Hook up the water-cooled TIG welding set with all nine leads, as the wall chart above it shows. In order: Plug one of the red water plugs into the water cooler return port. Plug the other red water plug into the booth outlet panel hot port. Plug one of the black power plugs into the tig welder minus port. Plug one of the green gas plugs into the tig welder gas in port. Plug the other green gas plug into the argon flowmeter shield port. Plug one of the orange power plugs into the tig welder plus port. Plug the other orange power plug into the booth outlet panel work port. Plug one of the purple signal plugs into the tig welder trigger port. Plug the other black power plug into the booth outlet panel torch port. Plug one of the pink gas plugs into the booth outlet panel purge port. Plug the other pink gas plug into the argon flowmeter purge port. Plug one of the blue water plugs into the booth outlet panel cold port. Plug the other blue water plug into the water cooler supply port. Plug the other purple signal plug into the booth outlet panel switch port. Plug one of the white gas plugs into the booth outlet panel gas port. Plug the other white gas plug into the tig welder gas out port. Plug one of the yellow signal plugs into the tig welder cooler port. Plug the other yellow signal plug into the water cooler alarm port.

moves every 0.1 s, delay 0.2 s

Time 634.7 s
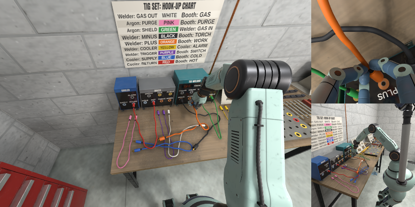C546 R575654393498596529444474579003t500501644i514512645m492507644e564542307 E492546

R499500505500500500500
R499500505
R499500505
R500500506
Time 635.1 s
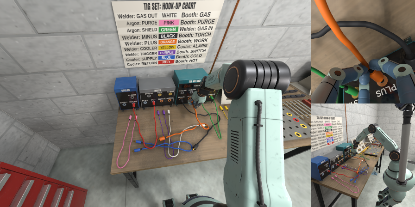C546 R575654395498596530444474579003t500501644i514512645m492507644e563543308 E492546

R500501506
R499500505
R499499505m524484479
hold
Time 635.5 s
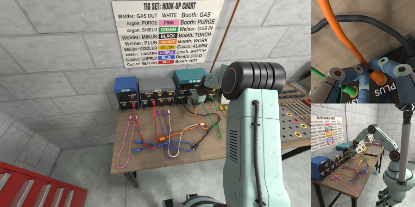C546 R575654397498596529444475579003t500500645i514511646m493506644e563545309 E492546

R499500504
hold
hold
R499500506
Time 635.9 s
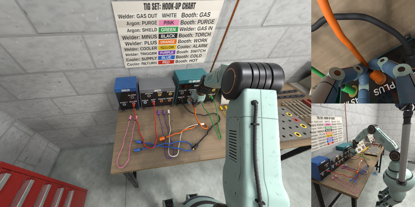C546 R575654398498596529444475579002t500500645i514511646m492506644e563545310 E492546

R499500508
R498500509
R498500510
R498500511
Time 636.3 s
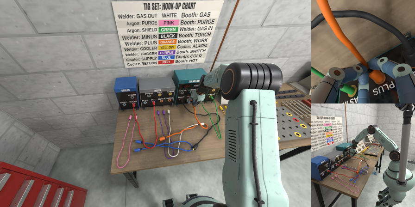C546 R575654399498596529444475579002t500499645i514510646m492505644e563546310 E492546

R498500512
R498500512
R498501508
R499499504
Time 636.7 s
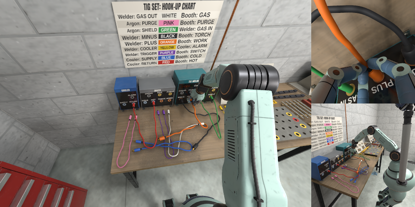C546 R574654401498596529444475579002t500498645i515509646m493504644e563547312 E492546

R500500500
R501500498
R501499496
hold
